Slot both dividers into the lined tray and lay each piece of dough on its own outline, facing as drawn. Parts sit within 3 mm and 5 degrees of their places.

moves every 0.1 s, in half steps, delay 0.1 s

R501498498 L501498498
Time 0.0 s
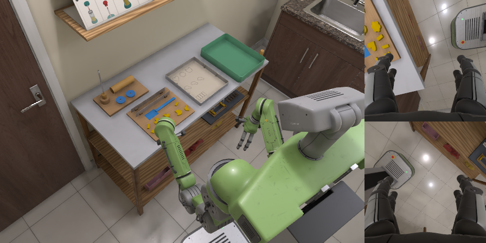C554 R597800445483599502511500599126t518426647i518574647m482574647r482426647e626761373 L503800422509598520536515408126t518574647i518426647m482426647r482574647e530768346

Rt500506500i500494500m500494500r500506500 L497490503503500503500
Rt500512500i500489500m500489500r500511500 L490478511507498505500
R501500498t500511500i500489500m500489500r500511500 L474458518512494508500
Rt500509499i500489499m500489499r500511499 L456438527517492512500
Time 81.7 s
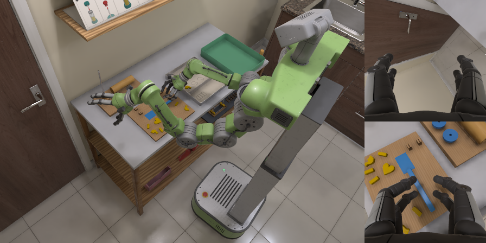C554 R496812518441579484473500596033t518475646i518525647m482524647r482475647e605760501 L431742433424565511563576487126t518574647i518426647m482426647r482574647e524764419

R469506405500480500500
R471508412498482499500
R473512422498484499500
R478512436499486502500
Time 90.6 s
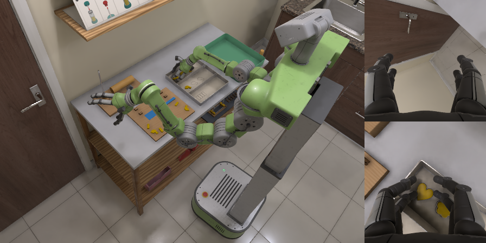C554 R510826576446584505509500600033t518475646i518525647m482526647r482474647e601758522 L431742433424565511563576487126t518574647i518426647m482426647r482574647e524764419

R498438483i500495500
R495432465499502502500t500504500i500495500m500494500r500505500e508492478 Le499498502
R486446435t500504500i500496500r500505500
R476472409500502503500t500502500i500497499m500496499r500503499
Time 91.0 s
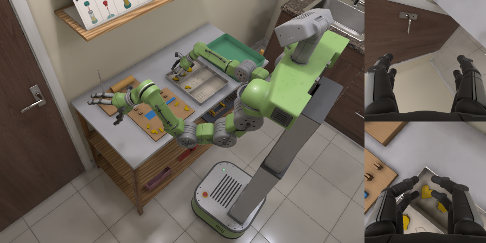C554 R509816573446584506510500600023t518480646i518520647m482520647r482479647e603756519 L431742433424565511563576487126t518574647i518426647m482426647r482574647e524764419

R473490396500502503500t500505498i500491497m500491497r500508497
R473496393500502503500t500501500i500498500m500498499r500501500
R473498393499502502500t500503499i500495499m500495498r500505499
R472500395497504503500t500499501i500503501m500504501r500498501
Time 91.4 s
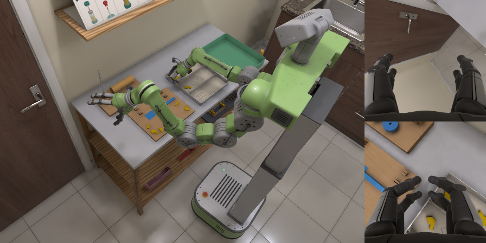C554 R504812552445583507512499599013t518485645i518513645m482513645r482485645e605758509 L431742432424565511563576487126t518574647i518426647m482426647r482574647e524764419

R473500396i500503501r500499501
R475498395500502503500
R475498395500502503500
R473498393499502504500
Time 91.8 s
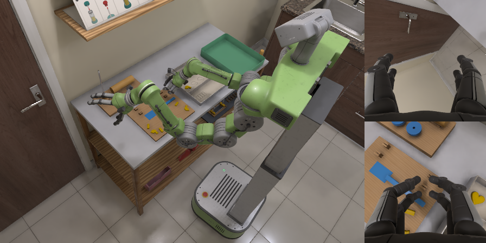C554 R497812530444582508514500599016t518484646i518516646m482516646r482484646e606759500 L431742433424565511563576487126t518574647i518426647m482426647r482574647e524764419

R475500395499502504500
R475500395500502503500
R473498396500502503500
R475498395500502503500
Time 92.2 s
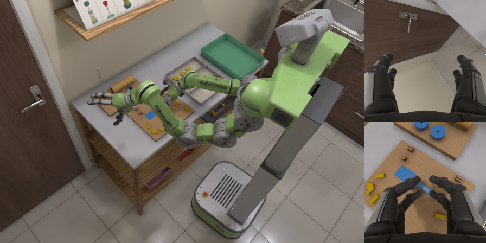C554 R491812508442581510516500599017t518484646i518516647m482516646r482484646e605759493 L431742432424565511563576487126t518574647i518426647m482426647r482574647e524764419

R475500395500504503500
R475504397
R477506404497502503500
R480510414
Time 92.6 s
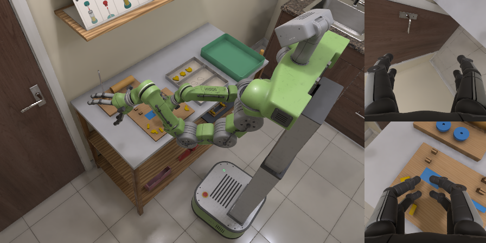C554 R485813486441580512519499598017t518484646i518516647m482516646r482484646e599758486 L431742432424565511563576487126t518574647i518426647m482426647r482574647e524764419

R484514428500502503500
R487512443
R491512457
R494506469499500502500
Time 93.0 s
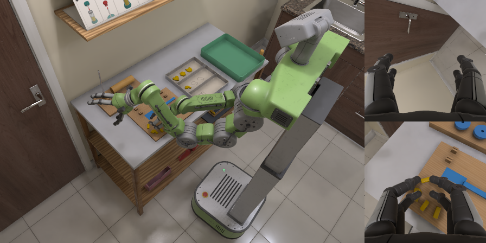C554 R481816471440579513520500598017t518484646i518516647m482516646r482484646e594757479 L431742432424565511563576487126t518574647i518426647m482426647r482574647e524764419

R500504484
R502500494
hold
hold
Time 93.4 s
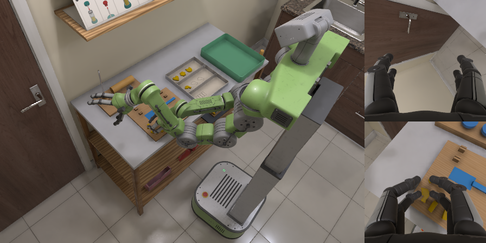C554 R480817467440579512520500598017t518484646i518516647m482516646r482484646e592757477 L431742433424565511563576487126t518574647i518426647m482426647r482574647e524764419

hold
hold
R503496503
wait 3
R503512500
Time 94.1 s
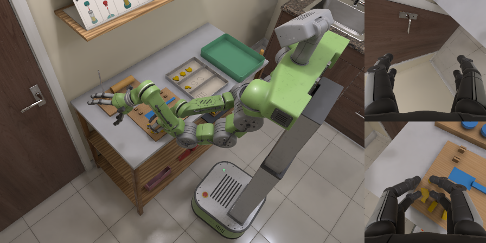C554 R480816467440579512520500598017t518484646i518516647m482516646r482484646e592757477 L431742432424565511563576487126t518574647i518426647m482426647r482574647e524764419

R503524500
R503530500502498501500
R503524500
R504520498
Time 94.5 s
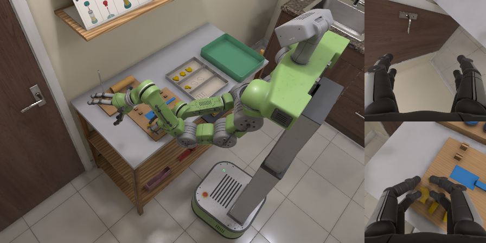C554 R479821467440579512520500598017t518484646i518516647m482516646r482484646e592758477 L431742432424565511563576487126t518574647i518426647m482426647r482574647e524764419

R503510500
hold
R504500501
hold
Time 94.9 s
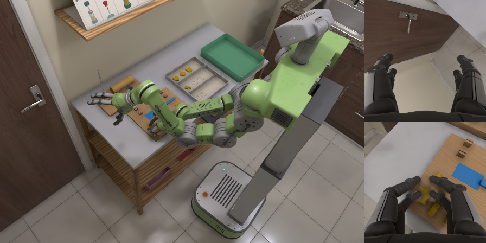C554 R480824467439579512519500598017t518484646i518516647m482516646r482484646e591759477 L431742432424565511563576487126t518574647i518426647m482426647r482574647e524764419

hold
Rm500497500r500503500
R502498501
hold
Rm500497500r500503500
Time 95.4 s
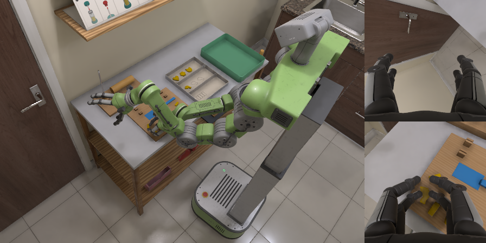C554 R480824467439579512519500598017t518484646i518516647m482514646r482486646e592759477 L431742432424565511563576487126t518574647i518426647m482426647r482574647e524764419

Rm500497500r500503500
hold
Rm500497500r500503500
hold
Rm500497500r500503500
Rm500497500r500504500
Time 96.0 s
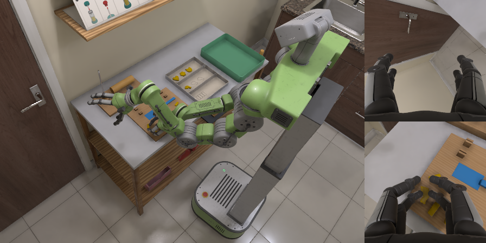C554 R480824467439579512519500598017t518484646i518516647m482514647r482487648e591759477 L431742432424565511563576487126t518574647i518426647m482426647r482574647e524764419

Rm500496500r500505499
hold
Rm500494498r500506498
Rm500493497r500507497
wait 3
Rm500494498
hold
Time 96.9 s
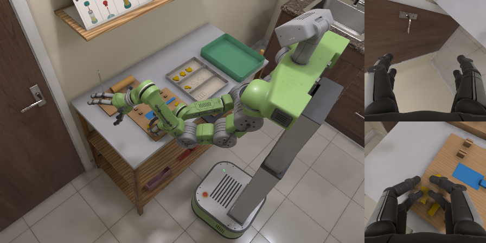C554 R480824467439579512519500598017t518484646i518516647m482513648r482488648e591759477 L431742432424565511563576487126t518574647i518426647m482426647r482574647e524764419

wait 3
R503492500
R503482500
R503464503
R508452509
R522448533499496502500
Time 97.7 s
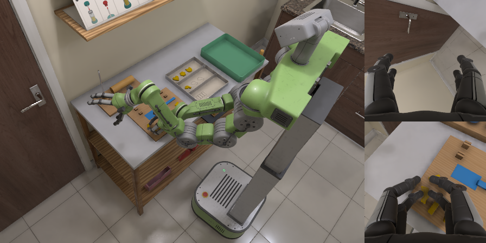C554 R480821467440579512519500598017t518484646i518516647m482513648r482488647e592758477 L431742433424565511563576487126t518574647i518426647m482426647r482574647e524764419

R540456558500492500500
R554472582500490500500
R560488595500490500500
R563502600500490500500
